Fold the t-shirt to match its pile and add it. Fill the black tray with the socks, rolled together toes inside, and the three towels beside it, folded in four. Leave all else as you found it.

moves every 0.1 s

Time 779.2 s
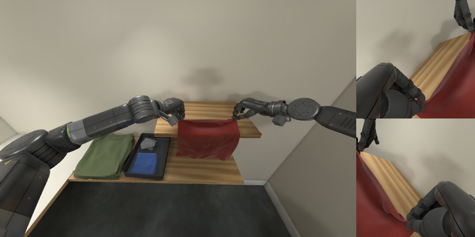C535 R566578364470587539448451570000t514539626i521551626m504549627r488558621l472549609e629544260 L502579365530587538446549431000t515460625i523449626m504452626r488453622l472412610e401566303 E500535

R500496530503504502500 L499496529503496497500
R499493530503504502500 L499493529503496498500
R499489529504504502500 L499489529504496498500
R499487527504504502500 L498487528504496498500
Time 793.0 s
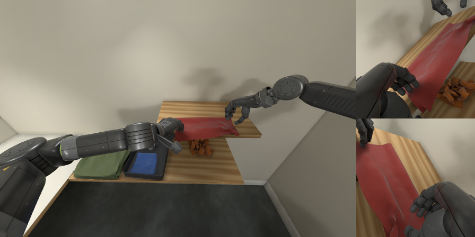C535 R559578357493599508434490574024t515528624i521568625m504567625r488569622l473571609e622534270 L497592344520591535454541421056t515489625i521418626m504418625r488418622l474419611e398571300 E500535

R478491513500485500500t500497501m500501500 L499502498507500496500
R476494513501485500500 L499502498507500496500
R474496514501486500500 L499503498508500495500
R471497514500486500500 L499502499508500495500
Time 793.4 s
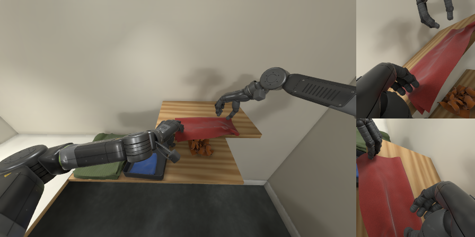C535 R551576362492599507422490561027t515526624i521568625m504568625r488569622l473571609e616534280 L498593344525587543456550425056t515489625i521418626m504418625r488418622l474419611e396576298 E500535

R466499514499486499500e472498530 L499502499508500495500
R461499515500486499500e468498531 L499502499508500496500
R458499516500487499500e464500532 L499503499507500496500
R458499514500487499500e463503530 L499503499507500495500
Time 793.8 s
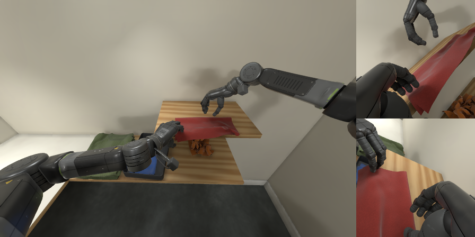C535 R535576369492600504410492543027t515526624i521568625m504568625r488569622l473571609e604534292 L498594345531579553460561432056t515489625i521418626m504418625r488418622l474419611e395582295 E500535

R459499512500486499500e461504529 L500502499508500495500
R461499510500486499500e461504526 L500503499508500495500
R465499507500488499500 L500503499510500495500
R469500505500491498500 L500505499511500494500
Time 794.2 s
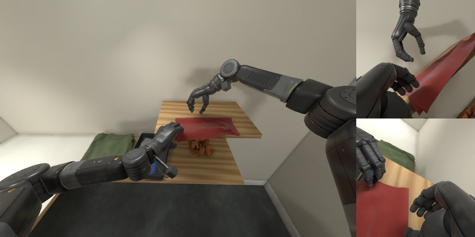C535 R520576373494600502404493526027t515526624i521568625m504568625r488569622l473571609e589536302 L498595345536570562464572440056t515489625i521418626m504418625r488418622l473419611e394588290 E500535

R474501503500493498500 L501505499511500494500
R479501501500494498500 L501504500509500494500e500517489
R486501500500495498500 L501503500507500496500
R491501499500497499500 L501502499506500497500
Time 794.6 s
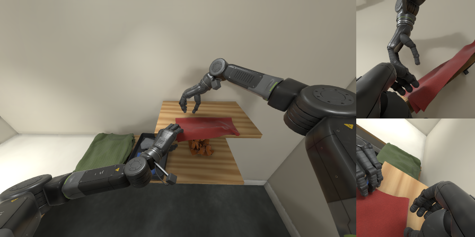C535 R513577374496600501402496519027t515526624i521568625m504568625r488569622l473571609e579537307 L499597346540560569470580449056t515489625i521418626m504418625r488418622l473419611e394596286 E500535

R495500499500498500500 L501501499
hold
R500499499500500500500
hold
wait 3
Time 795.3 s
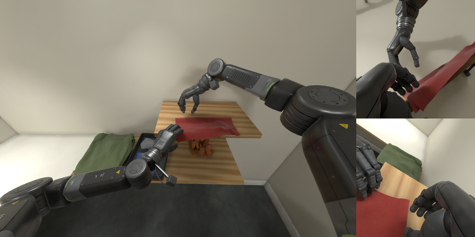C535 R512578375496600501402496518027t515526624i521568625m504568625r488569622l473571609e578537307 L499597346541558571471582450056t515489625i521418626m504418625r488418622l473419611e394597285 E500535

R502499498 L502498500
hold
R502498499
hold
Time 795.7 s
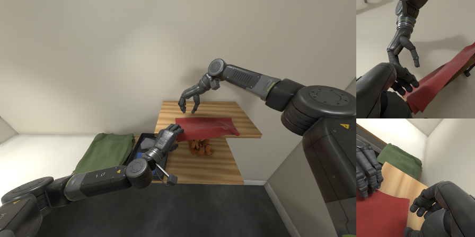C535 R512578375496600501402496518027t515526624i521568625m504568625r488569622l473571609e578537307 L499597346541558570471582450056t515489625i521418626m504418625r488418622l473419611e395597285 E500535

hold
hold
R495501498500499499500
R489504497500497498500
R484508496500495498500
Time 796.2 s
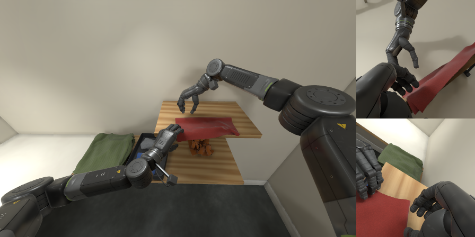C535 R511578374497600501401497517027t515526624i521568625m504568625r488569622l473571609e576537308 L499597346541558571471582450056t515489625i521418626m504418625r488418622l473419611e394597285 E500535

R482510497499494498500
R484513497499494498500
R489514497500495498500e486504504
R494515497
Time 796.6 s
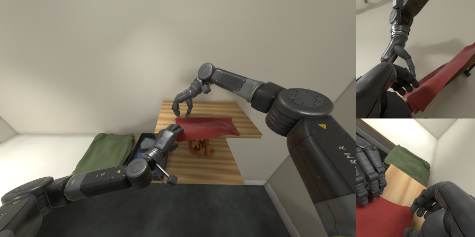C535 R504584374500600500400500508027t515526624i521568625m504568625r488569622l473571609e570540310 L499597346541558570471582450056t515489625i521418626m504418625r488418622l473419611e395597285 E500535

R497514497
R499512498
R500509499500500500500
R500504499
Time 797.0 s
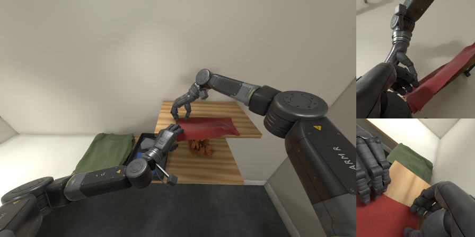C535 R503589373501600500400501508027t515526624i521568625m504568625r488569622l473571609e569542310 L499597346541558571471582450056t515489625i521418626m504418625r488418622l473419611e395597285 E500535

Rm500500501
hold
hold
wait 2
R501500499
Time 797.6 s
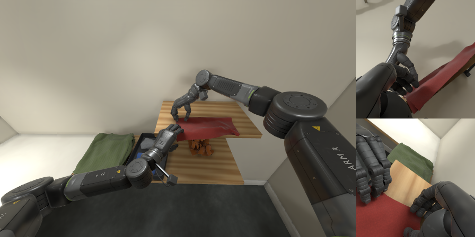C535 R503589373501600500400501507027t515526624i521568625m504568626r488569622l473571609e569542310 L499597346541558570471582450056t515489625i521418626m504418625r488418622l474419611e395597285 E500535

R501501499
R501502498
hold
R500501498
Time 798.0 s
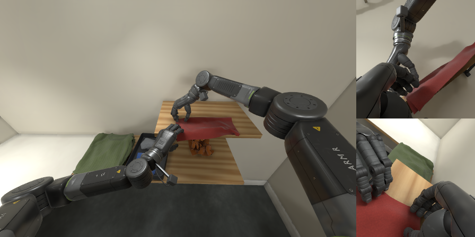C535 R503590373501600500400501508027t515526624i521568625m504568626r488569622l473571609e570542310 L499597346541558570471582450056t515489625i521418626m504418625r488418622l473419611e395597285 E500535

R500501499
R500502499
hold
Rm500501500
Ri500500501
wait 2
Ri500501500
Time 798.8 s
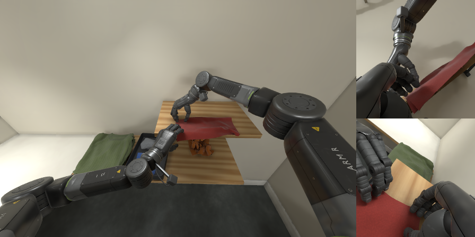C535 R503590373501600500400501507026t515526624i521567626m504568625r488569622l473571609e570543311 L499597346541558571471582450056t515489625i521418626m504418625r488418622l473419611e395597285 E500535

Rt500503500i500496500m500498500r500497500l500497500
R502501499500500499500t500505500i500494500m500496500r500495500l500495500
R503501499500500498500t500505500m500496500l500495500
R504501498t500505500i500493500m500496500r500495500l500495500
R505501498t500504500i500494500m500496500r500495500l500495500
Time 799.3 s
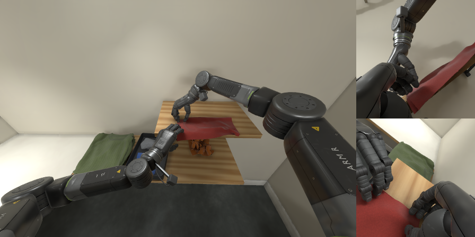C535 R503590373502600500400502507017t515531624i521562626m504563625r488564622l472565609e570543311 L499597346541558571471582450056t515489625i521418626m504418625r488418622l473419611e395597285 E500535

R505502498500500499500t500504500i500493500m500496501r500495500l500495500
R505502499t500505500i500493499m500495500r500495500l500495500
R505502499t500505500i500492499m500495500r500495500l500494500
R505502499t500506500i500492499m500494500r500495500l500494500
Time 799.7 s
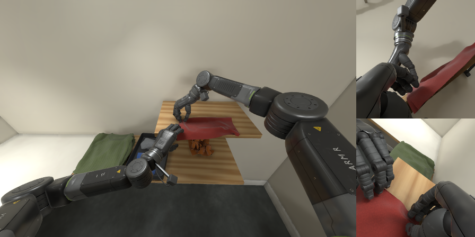C535 R505590373502600500400502508007t515535625i521556626m504558625r488557622l472559609e570542311 L499597346541558571471582450056t515489625i521418626m504418625r488418622l473419611e395597285 E500535

R505502499t500506500i500493499m500495500r500495500l500494500
R505502498t500507500i500492498m500495500r500495500l500494500
R504501498t500508499i499495498m500494499r500495500l500494500
Rt501505499m500494500r500495500
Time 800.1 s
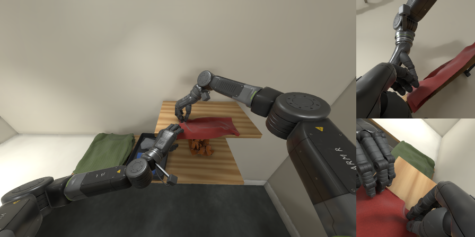C535 R506590373502600500400502507000t514538626i522552626m504552626r488551622l472551610e571542310 L499597346541558570471582450056t515489625i521418626m504418625r488418622l473419611e395597285 E500535

R502500499m500496500r500496500
Rt502513496i499493498m500498499
Rt503521493i499490496m500497497
Rt504526491i499487495m501496497
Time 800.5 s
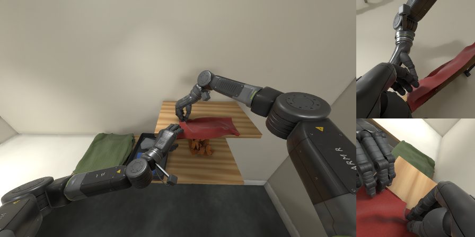C535 R506590373503600500400503507000t513538626i521552626m504549625r488547622l472549610e571542310 L499597346541558570471582450056t515489625i521418626m504418625r488418622l473419611e395597285 E500535

hold
Rt504523491
hold
hold
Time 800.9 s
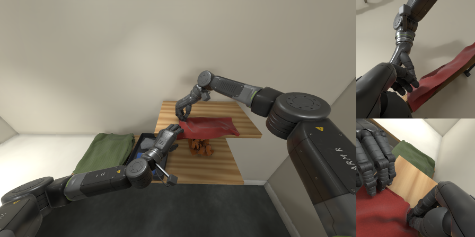C535 R506591373503600500400503507000t513545624i522548625m504550625r488547622l472549610e571542310 L499597346541558570471582450056t515489625i521418626m504418625r488418622l473419611e395597285 E500535

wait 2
R500497500
R500496501
R500495503
R501496506
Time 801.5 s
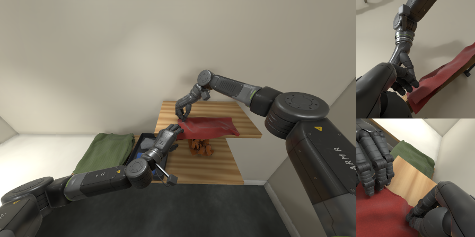C535 R506590374503600500400503508000t513545624i522548625m504550625r488547622l472549610e570542310 L499597346541558570471582450056t515489625i521418626m504418625r488418622l473419611e395597285 E500535

R500497507
R500498507
hold
R501499500t502498501i499502501m499500500r500504500l501504500
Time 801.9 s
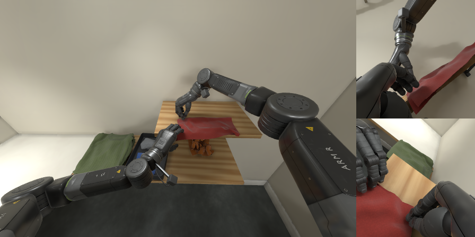C535 R506589377503600500400503507000t513545624i522548625m504550625r488547622l472549610e566543311 L499597346541558570471582450056t515489625i521418626m504418625r488418622l474419611e395597285 E500535

hold
Rt501498500l500503500
Rt502505498i500496498m500499499r500497500l500498500
Rt503512496i499492497m501497498l500496500
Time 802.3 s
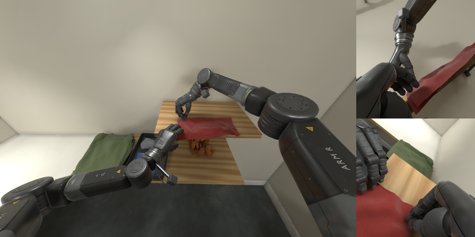C535 R506589377503600500400503507000t513543624i522549625m503550625r488550622l472552610e566543311 L499597346541558571471582450056t515489625i521418626m504418625r488418622l473419611e395597285 E500535

Rt504519493i498489495m501495497
Rt504520493i498490496
hold
Rt503504498i500499499m500498499r500504500l500504500
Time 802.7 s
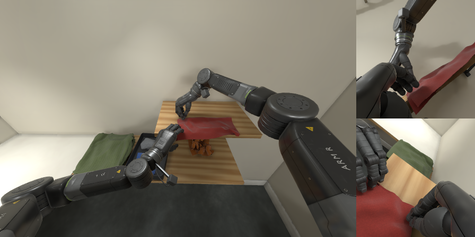C535 R506589377503600500400503507000t512546624i522549625m504551625r488547622l473549609e567543311 L499597346541558570471582450056t515489625i521418626m504418625r488418622l474419611e395597285 E500535

Rt502497500i500502500m500499500
Rt502497500i500503501m499500500
Rt502500499i501502500
hold
